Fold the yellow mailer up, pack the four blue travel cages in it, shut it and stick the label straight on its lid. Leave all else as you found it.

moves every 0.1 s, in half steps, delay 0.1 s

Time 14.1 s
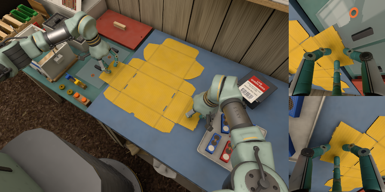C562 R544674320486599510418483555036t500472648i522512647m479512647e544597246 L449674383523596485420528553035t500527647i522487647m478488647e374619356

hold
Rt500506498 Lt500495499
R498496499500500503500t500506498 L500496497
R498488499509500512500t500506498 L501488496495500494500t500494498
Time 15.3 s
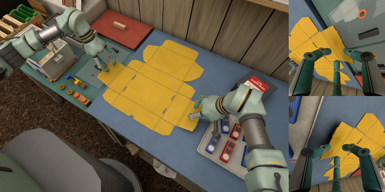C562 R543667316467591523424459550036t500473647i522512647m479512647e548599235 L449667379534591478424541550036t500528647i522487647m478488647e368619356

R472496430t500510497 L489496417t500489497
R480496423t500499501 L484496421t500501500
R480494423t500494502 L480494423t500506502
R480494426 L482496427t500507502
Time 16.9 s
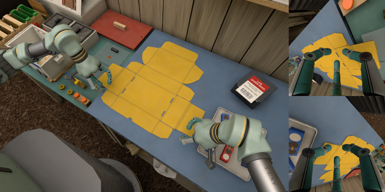C562 R532662293465591524424458550034t500476647i522512647m479512647e553596210 L447662350535591477424542550034t500525646i522487647m478488647e359626352

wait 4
L497498500
hold
hold
hold
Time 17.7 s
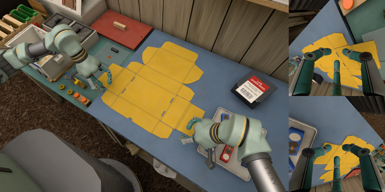C562 R532662293465591524424458550034t500476647i522512647m479512647e553596210 L447662350535591477424542550034t500525646i522487647m478488647e360626352

R505500514498500496500 L493500520503500502500
R511502528494502491500 L489502539505500506500
R520506544492502487500 L485506561507500510500
R523512549492500487500 L486510567508500513500
R526518549491500488500 L486514569509502512500
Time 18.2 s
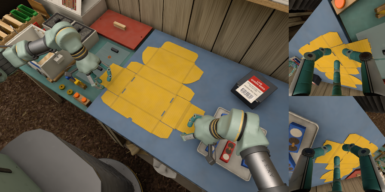C562 R534663297468592522423462551034t500476647i522512647m479512647e553595215 L446663355532592479423538551034t500525646i522487647m478488647e360624353

R526522546491500488500 L487516568509502512500
R526526542492500487500 L490522567509500512500
R526530539492500487500 L492528564509500512500
R523534532492500487500 L497536558509500512500
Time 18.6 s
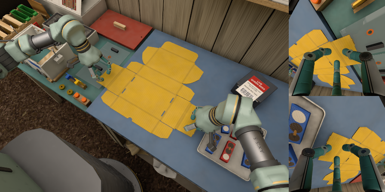C562 R539667305475595517421470553034t500476647i522512647m479512647e551596226 L444666367525595483421531553034t500525646i522487647m478488647e363620355

R519536529492502487500 L500540550509500512500
R511534518492500487500 L504542535510500513500
R506530512492500487500 L506536522510500513500
R498518506 L509524504
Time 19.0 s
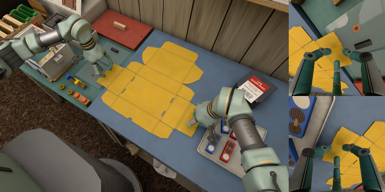C562 R543673311482598512419478554034t500476647i522512647m479512647e548597235 L443673377518598487419522554034t500525646i522487647m478488647e368619356

R492508504 L511510496
R486500505 L514502488
R484498508t500499500 L515498486
R485496507 L513494490
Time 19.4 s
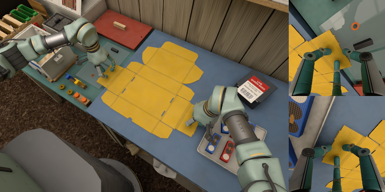C562 R543676312486598510418483555034t500476647i522512647m479512647e547598238 L445676378514598490418517555034t500525646i522487647m478488647e371620356

R489492504 L506490495
R494486501 L502484497
R496482499 L500482497t500497499
R498484499t500503500 L498484496
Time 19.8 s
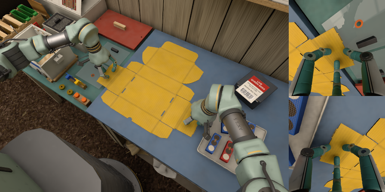C562 R541675313486599510418483555036t500473647i522512647m479512647e547598239 L447675377514598490418517555036t500527647i522487647m478488647e373620356

Lt500496499
Rt500504499 Lt500496499
hold
Rt500504498 Lt500496499
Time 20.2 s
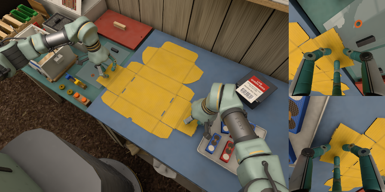C562 R541674313486598510418483555035t500473648i522512647m479512647e547597239 L447674376514598490418517555035t500527647i522487647m478488647e372619356

R497496498502500501500t500505498 L498496499498500499500t500495499
R500496497507500510500 L498494499491500488500
R501494496515500523500 L497492500484500478500
R501488496522500531500 L496486499478500469500t500494498
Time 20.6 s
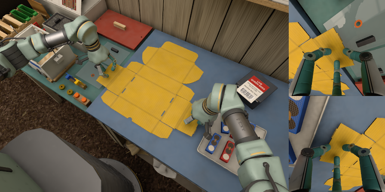C562 R541673313483598512419480554035t500473647i522512647m479512647e547597238 L447673377517598488419521555035t500527647i522487647m478488647e372619356

R501480496523500532500t500506498 L498480499479500467500
R496472499518500526500 L501472496483500473500
R492470504513500517500t500508498 L506470492t500492497
R485470507t500509497 L510472490494500491500
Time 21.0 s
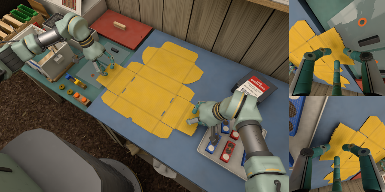C562 R542670312468592522424461551036t500472647i522512647m479512647e549601231 L446670377533592478424539551036t500528648i522487647m478488647e366622355

R484474508t500510497 L514474488t500490497
R485480507t500511497 L513482490t500490496
Rt500511497 Lt500489496
Rt500512496 Lt500489496
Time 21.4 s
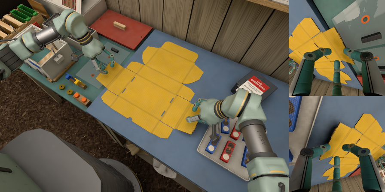C562 R541666313466591524425459551036t500472647i522512647m479512647e550599230 L447666376534591477424541550036t500528647i522487647m478488647e366621355

Lt500489497
Rt500512496 Lt500489497
hold
R486498505 L509498492
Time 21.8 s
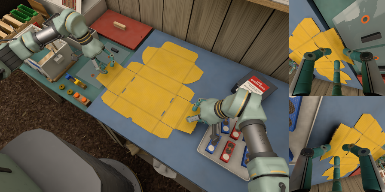C562 R541666313466591524425459551035t500474647i522512647m479512647e550599230 L447666376534591477424541550035t500526647i522487647m478488647e366620355

R484490508t500511497 L514490488t500489497
R479484512 L518484486
R475482514t500512497 L520482483
R474484515 L521484481t500489497
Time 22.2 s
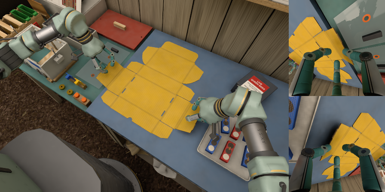C562 R540664314467591524425459551034t500475647i522512647m479512647e550598231 L448664376534591477424541550034t500525646i522487647m478488647e366620355

R472488514t500510497 L523488482
R475492514 L520492483
R480498510t500502499 Lt500498500
R494506501t500498501 L502506497t500503501
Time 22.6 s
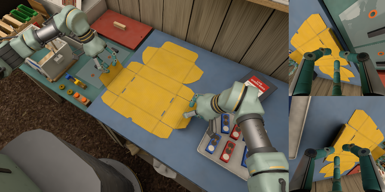C562 R537661316466591524425459551027t500486643i522512647m479512647e549597232 L451661373535591477424542551027t500514643i522487647m478488647e368619356

R511514488t500494503 L484514508t500506502
R527522477t500492504 L473522517t500508503
R533530475t500490504 L465528521t500508504
R532532474t500492503 L465530521t500506503
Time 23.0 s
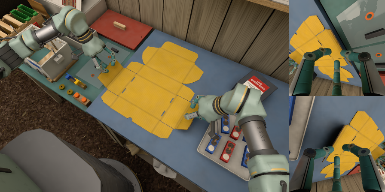C562 R540663314466591524425458551031t500480645i522512647m479512647e550597231 L449663375535591477425542550031t500521645i522487647m478488647e367619356

R529530477t500494502 L466528519t500504502
R523520479t500498501 L472522514t500502500
L484512508t500500499
Rt500501499 L493504502
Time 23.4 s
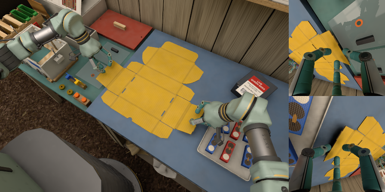C562 R544668311465591524425458551035t500474647i522512647m479512647e550600229 L444668378535591476425542550034t500526647i522487647m478488647e363621355

hold
hold
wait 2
R490496503 L508498493
R484496508 L514498491
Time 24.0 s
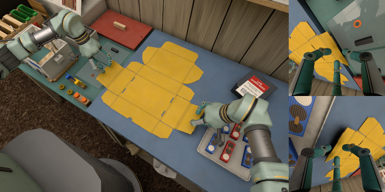C562 R545668311465591524425458551034t500475646i522512647m479512647e550600228 L443668379535591476425542550034t500525646i522487647m478488647e363621355

R479500512 L519500487
R481502509 L515502486
R485502494 L505502479
R488500476 L498500469
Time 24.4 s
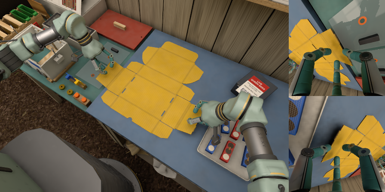C562 R542669312465591524425458551035t500474647i522512647m479512647e550601230 L446669377535591476425542550035t500526647i522487647m478488647e365621355

R486498458t500502500 L491500451t500498500
R486500445t500503500 L491500438
R483500435 L486500428t500496500
R482500430t500504499 L487500423
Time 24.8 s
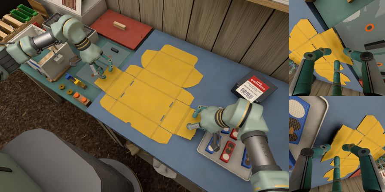C562 R541669306466591524425458551036t500473647i522512647m479512647e551600224 L445669370535591477425542551036t500528647i522487647m478488647e361623354

R481500431t500504499 L487500423t500495499
R483498435t500504499 L488500429t500495498
R484500444t500504499e503492455 L488500439t500494498e485522487
R486500455499498502500t500505499 L492500450t500494498
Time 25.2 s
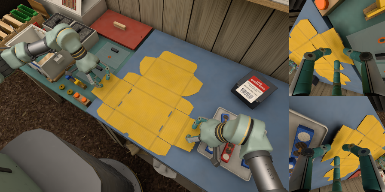C562 R539669294466591524425458551035t500473647i522512647m479512647e553600212 L443669359535591477424542551035t500527647i522487647m478488647e356626352

R489500472 L495500466t500494498
hold
Lt500493498
hold
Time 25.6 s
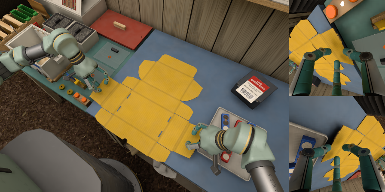C562 R538669290466591524424459551034t500475647i522512647m479512647e553598207 L442669354535591477424542551035t500526647i522487647m478488647e354628350

hold
R501496496t500505499 L494494501t500493498
R511490496 L490488510
R523480509 L500478527
R532472534t500502499 L517472545t500498499
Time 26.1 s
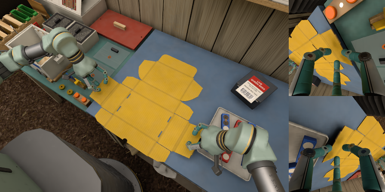C562 R539668289465591523424458550032t500478646i522512647m479512647e553598207 L441668355535591476425542551031t500521645i522487647m478488647e353627350

R532472568t500497500 L550474557t500504501
R526482596 L576484561
R511496613t500496501 L601498552t500504502
R494510615 L607510537t500502501
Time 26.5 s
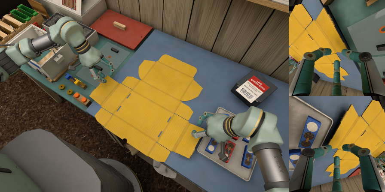C562 R544665301465591523425458550033t500476646i522512647m479512647e553597216 L450665364535590476425543550033t500523646i522487647m478488647e361624353

R477522595 L598520512
R467526572 L578524495
R473518540 L547518490
R483508517
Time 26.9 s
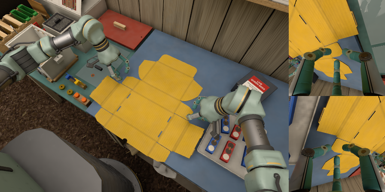C562 R541669317465591523424458550034t500475647i522512647m479512647e548600234 L466668367535591476425542550034t500525647i522487647m478488647e379624354

hold
hold
hold
R496508499 L500510497
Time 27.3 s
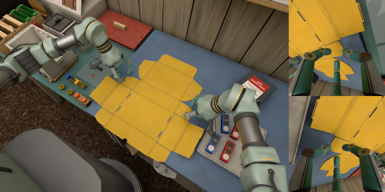C562 R540669319465591523424458550034t500475647i522512647m479512647e548601236 L468669367535591476425542550034t500525647i522487647m478488647e382625354

R493520500 L501522496
R492528501 L502528494
R492524501 L504524495
R489516504 L509516492
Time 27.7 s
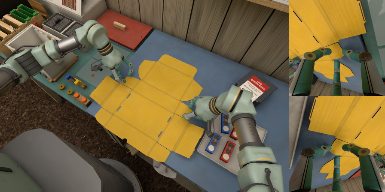C562 R539673319465591523425458550034t500475647i522512647m479512647e547603237 L468673367535591476425542550034t500525647i522487647m478488647e382626353

R484506508 L514508488
R479500512 L517500483
R476498512 L516498485
R484496508 L513494490t500501500
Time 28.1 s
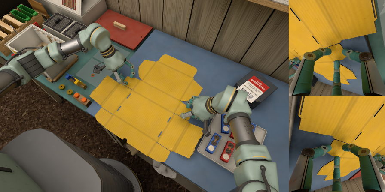C562 R537674321465591523424458550034t500475647i522512647m479512647e546604238 L470675365535591476425542550034t500525647i522487647m478488647e384628352

R488492503t500501500 L508492493
R492488501 L504488495
R493484500t500504499 L502484497t500497499
R494484501t500505499 L501484496t500495499
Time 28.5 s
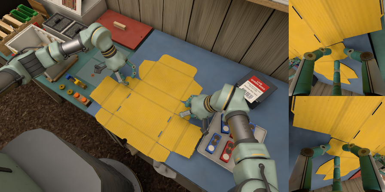C562 R536673321466591523424459551037t500471648i522512647m479512647e546603239 L471673364535591477424542550037t500529648i522487647m478488647e385627352

R496488499502500501500t500506498 Lt500494498
Rt500507498 Lt500493498
hold
Rt500507498 Lt500492498
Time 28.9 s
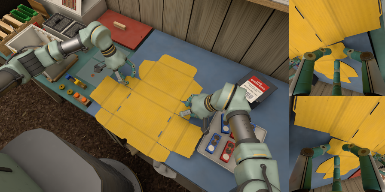C562 R536672321466591523424458551036t500472647i522512647m479512647e546603239 L471672364535591477425542551036t500528647i522487647m478488647e385626352

R493496500t500508498 L501494496
R492486501 L504486495t500491498
R488476503t500509497 L506476492t500491497
R482464507 L511466488
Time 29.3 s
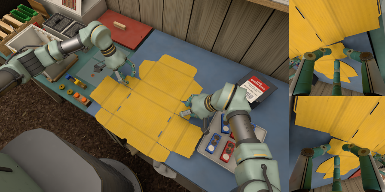C562 R536671321466591523425458551036t500472647i522512647m479512647e547603239 L471671365535591477424542550036t500527647i522487647m478488647e385626353

R476460512 L517460483t500491497
R470458517t500510497 L525458479t500491497
R465460521 L531460475t500490497
R457466525t500510497 L537466470
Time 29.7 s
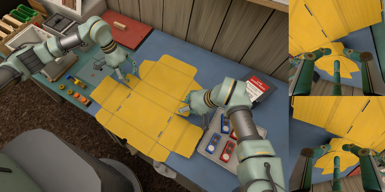C562 R534665323466591523424459551035t500473647i522512647m479512647e547599239 L474665363534591477424541550035t500526647i522487647m478488647e387623354

R454474528t500510497 L541474468
R451486529 L541486468
R454496528t500500501 L540496470t500501501
R455502527t500495503 L537502470t500505502
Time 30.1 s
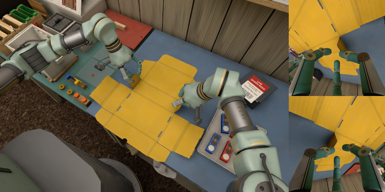C562 R527660327466591523424458551026t500486642i522512647m479512647e546596243 L480660359535591477425542551027t500515643i522487647m478488647e392620354

R457508525t500491504 L540508470t500508504
R458516524t500489505 L537516470t500510505
R461522523t500487505 L536522472t500512505
R462528521t500485506 L532530474t500514505
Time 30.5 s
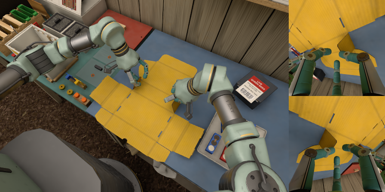C562 R520661332465591524425458550027t500486642i522512647m479512647e543597247 L487660354535591477425542551027t500514643i522487647m478488647e398621352

R466532519t500482506 L531534475t500517506
R471536516t500480507 L525538479t500519506
R476538512t500479507 L520540483t500521507
R480536510t500485504 L517536487
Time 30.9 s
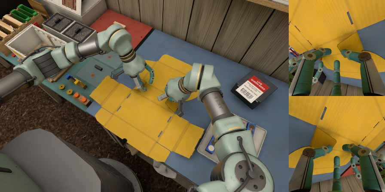C562 R515666335465591523425458550036t500473648i522512647m478512647e541600252 L492666350535591476425542550035t500527647i522487647m478488647e404623349

R481526509 L515526486t500505501
R486524505t500500499 L507524490t500501500
R490520503t500503499 L504520491t500498499
R493512502t500505499 L502512494t500496499
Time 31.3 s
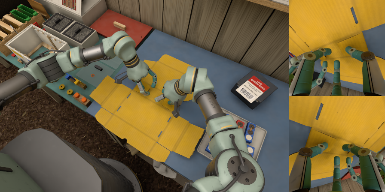C562 R512671337465591524425458550040t500466649i522512647m478512647e539604254 L495671348535591476425542550040t500534649i522487647m478488647e406626347

Rt500505499 Lt500495499
Rt500505499 Lt500495499
Rt500505499 Lt500495499
Lt500496499
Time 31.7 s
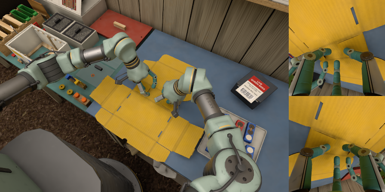C562 R512672337466591524424458550036t500472647i522512647m478512647e538604254 L495672348535591477425542551036t500528647i522487647m478488647e406627347

R496498499t500503500 L501496496t500497500
R494474498 L501472496t500498500
R492442497 L498440493
R493406485 L486404489500504500500e499460519
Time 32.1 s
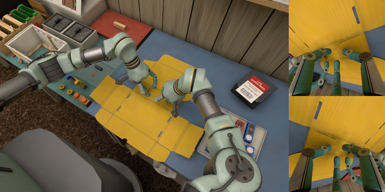C562 R511671337465591523425458550033t500476647i522512647m478512647e538604254 L496670348535591476425542550033t500524647i522487647m478488647e406627346

R493388465 L466388482500510500500
R497394430t500499500 L435394474500520500500t500501500
R502412402 L407412468500528500500
R506442378 L381444462500532500500
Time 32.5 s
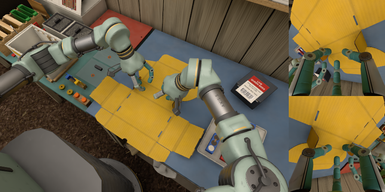C562 R511653331465591524425458550034t500476647i522512647m478512647e543595249 L489653345533591475428542556033t500524647i522487647m478488647e403620351

R505468365e542478382 L369470458500534500500
R506494358 L363496456497534500500
R505512359 L364512455497534500500
R505532362 L367532454497534500500
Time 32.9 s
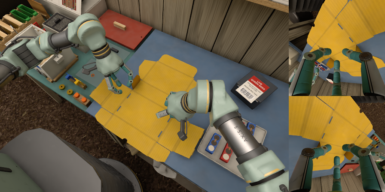C562 R513648308465591524425458550034t500475647i522512647m478512647e551590229 L468648338528591469440542568034t500525647i522487647m478488647e387617356

R503546368 L373546453499534502500
R499564380 L386562456499534502500
R496576398 L402576458499534502500
R493582425 L429582465500526500500
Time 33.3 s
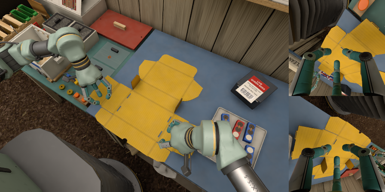C562 R513657286465591524425458550034t500475647i522512647m478512647e553593207 L447657330521591463455542579034t500525647i522487647m478488647e368621355

R493576452 L453576473500516500500
R494552478 L475552484500508500500
R496526492
hold
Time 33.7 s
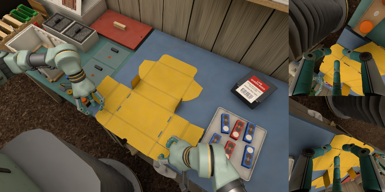C562 R513669278465591524425458550034t500475647i522512647m478512647e552599198 L439669325517591461463542583034t500525647i522487647m478488647e359626352

hold
hold
R496508499 L502510497
R493520502 L505522496
R493528502 L505530496
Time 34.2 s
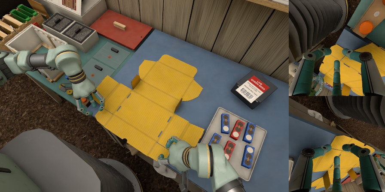C562 R512670278465591524425458550034t500475647i522512647m478512647e552600199 L439670325517591461463542583034t500525647i522487647m478488647e359627351

R495526504 L505526496
R489516504 L508516493
R484508508 L513506490
R479500512 L516500485
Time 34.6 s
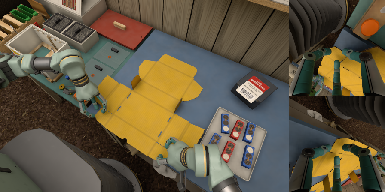C562 R511675279465591524425458550034t500475647i522512647m478512647e552602200 L440674325517591461463542583034t500525647i522487647m478488647e360629350

R478498513e502502524 L518498486
R483496510e503496520 L513494490
R488494506 L508492493
R493490502 L505488496t500496499
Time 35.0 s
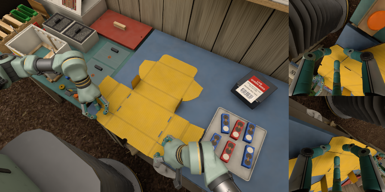C562 R509674281466591524424459551036t500472647i522512647m478512647e552602203 L442674323517591462462542583037t500529647i522487647m478488647e363630350

R494486501t500504499 L504484495t500494499
R494486501t500506499 L504484495t500492498
Rt500507498 L501488496t500492498
Rt500509498 Lt500491498
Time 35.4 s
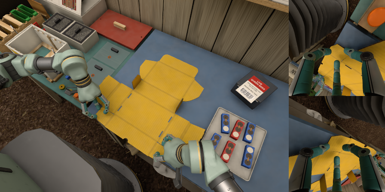C562 R509673281466591523424459551038t500470648i522512647m478512647e553601203 L443672323517591462462542583037t500529648i522487647m478488647e363630351

Rt500510497 Lt500490497
Rt500511497 Lt500490497
R494494501t500512497 L501496496t500490497
R490486503t500513496 L505488494t500490497
